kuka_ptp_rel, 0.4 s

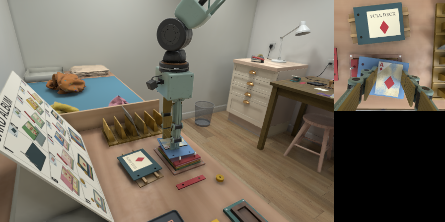R joints 48 55 85 0 41 139, 625 -671 861, 0 0 -100, -13 -99 0, 60. Torso joints 158. Base. Camera 927 -168 1218, -45 -80 -40, -88 48 3

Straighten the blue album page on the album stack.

PTP_REL {A1 -0.16, A2 -1.47, A3 0.34, A4 0.00, A5 1.04, A6 -1.34}
GRIP(58.3)
